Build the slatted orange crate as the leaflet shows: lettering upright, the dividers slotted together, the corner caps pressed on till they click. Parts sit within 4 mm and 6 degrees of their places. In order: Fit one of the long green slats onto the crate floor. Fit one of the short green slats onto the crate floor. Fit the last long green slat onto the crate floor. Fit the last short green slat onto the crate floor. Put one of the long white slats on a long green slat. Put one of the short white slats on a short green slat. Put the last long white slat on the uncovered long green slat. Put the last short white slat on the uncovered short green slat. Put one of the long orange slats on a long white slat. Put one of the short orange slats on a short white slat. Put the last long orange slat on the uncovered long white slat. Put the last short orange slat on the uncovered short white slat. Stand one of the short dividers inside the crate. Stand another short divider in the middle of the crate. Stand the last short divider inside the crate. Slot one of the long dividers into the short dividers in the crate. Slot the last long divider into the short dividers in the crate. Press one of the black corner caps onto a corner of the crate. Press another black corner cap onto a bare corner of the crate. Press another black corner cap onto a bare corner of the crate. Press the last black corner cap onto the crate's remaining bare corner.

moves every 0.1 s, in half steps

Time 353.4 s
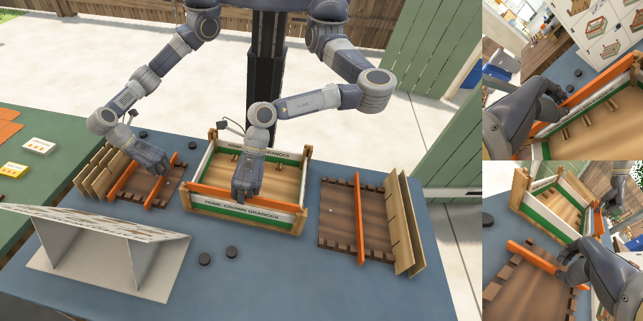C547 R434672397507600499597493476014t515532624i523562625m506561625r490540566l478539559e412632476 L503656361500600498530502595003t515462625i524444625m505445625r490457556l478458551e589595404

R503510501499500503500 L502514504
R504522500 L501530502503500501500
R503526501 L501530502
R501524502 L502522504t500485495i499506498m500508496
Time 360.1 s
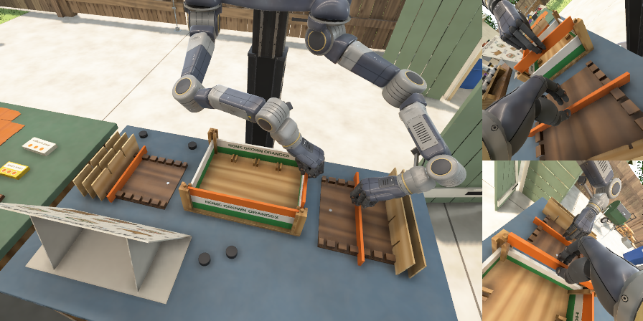C547 R553655383505600500597495475003t514538624i524556625m505556625r490543556l478542551e462618432 L598672368495600502597506476015t515468625i524439625m506439625r490460566l479461559e627610432

hold
hold
hold
R498514501501500502500 L497510504498500501500
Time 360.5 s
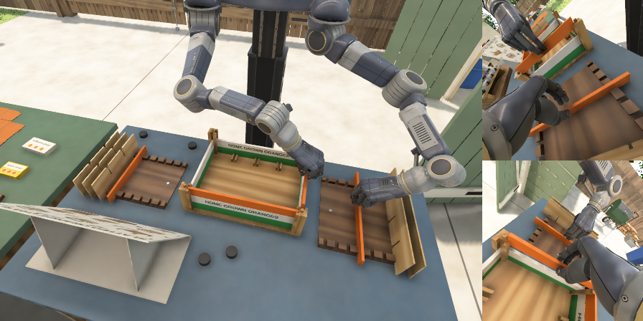C547 R553656383505600502597495475003t514538624i524556625m505556625r490543556l478542551e463618432 L598672368495600502597506476015t515468625i524439625m506439625r490460566l479461559e627611432

R498530501505500504500 L497524504499502503500
R499532503 L499528503
R499522503t501514495i498492497m500493496 L498524501
R497510504t501505499i500497499m500498499 L499522503
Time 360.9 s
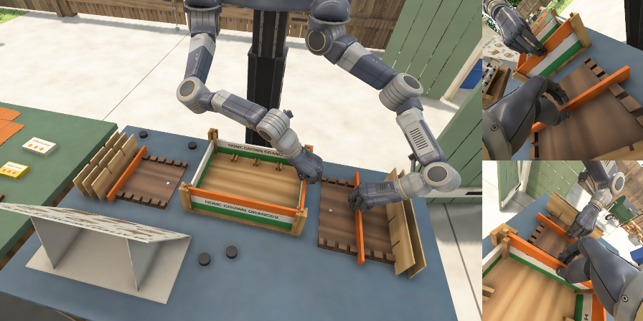C547 R553662383503600504597498474003t514538624i523556625m505556625r490543556l478542551e465620433 L597678368493600502597507475015t515468625i524439625m506439625r490460566l479461559e625614431

Rt500499500i500501500m500501500 L497518504t500495499i500503500m500504500
Rt500498500i500502500m500502500 L497512504t500494499i500504500m500505500
Rt500497500i500503500m500503500 Lt500494500i500504500m500505500
Rt500496500i500504500m500504500 L498500501i500504500m500505500
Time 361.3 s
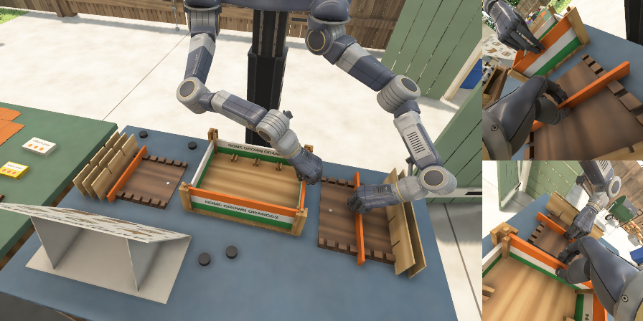C547 R553662383503600504597498474008t514536625i523558625m505559625r490543556l478542551e465620433 L597681368493600502597507475007t515464624i524442625m506443625r490460566l479461559e624615431

R499492503t501495500i500505500m500505500r500499502l501498502 Lt500502500i500505500m500501500
R499462503496500502500m501503500r500498506l500499503 Lt500496498i499502499m500502498
R494432506493500504500t501499500i500501500m501500500r500499504l501498506 Lt501487495i499504498m499505497r500500497l500500498
R465432507494500506500i500499500r500499503 Lt502479492i498506497m499508496
